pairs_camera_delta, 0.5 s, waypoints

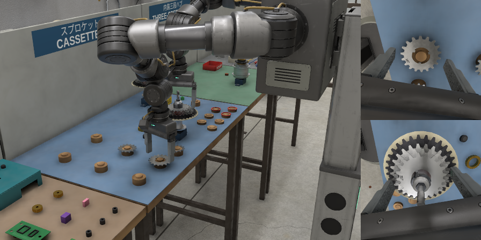R -8 -59 1497, 1 93 38, -98 -7 18, 102. L -66 108 1323, 0 93 38, -74 -25 62, 89. Base. Camera 648, 0 -93 -38

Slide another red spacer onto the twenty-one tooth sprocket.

R: position x=+55 y=-38 z=+46 rotation rx=+0.2 ry=+4.8 rz=+2.0 grip=-40 | L: position x=+0 y=+0 z=+0
